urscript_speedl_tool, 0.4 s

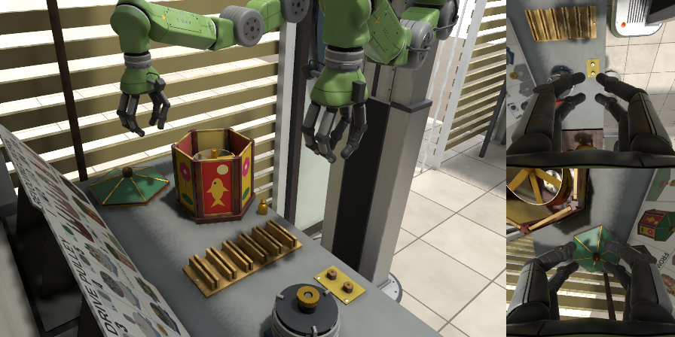R -259 395 899, 0 100 0, -67 0 -74, 40, tips 18 -28 147, 18 28 147, -18 28 147, -18 -28 147. L 145 317 627, 0 100 0, 84 0 54, 15, tips 18 15 146, 18 -16 146, -18 -15 147, -18 15 146. Base. Camera 610, 1 50 87, 100 -1 0

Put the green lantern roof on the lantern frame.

speedl(in_tool([-0.003, 0.000, 0.001, 0.00, 0.00, 0.00]), a=5) # right
rq_move(174) # right
set_thumb([0.000, 0.000, 0.000]) # right
set_index([0.000, 0.000, 0.000]) # right
set_middle([0.000, 0.000, 0.000]) # right
set_ring([0.000, 0.000, 0.000]) # right
speedl(in_tool([0.003, 0.000, -0.001, 0.00, -0.01, 0.00]), a=5) # left
rq_move(226) # left
set_thumb([0.000, 0.000, 0.000]) # left
set_index([0.000, 0.000, 0.000]) # left
set_middle([0.000, 0.000, 0.000]) # left
set_ring([0.000, 0.000, 0.000]) # left
set_base([0.011, -0.115, 0.102])
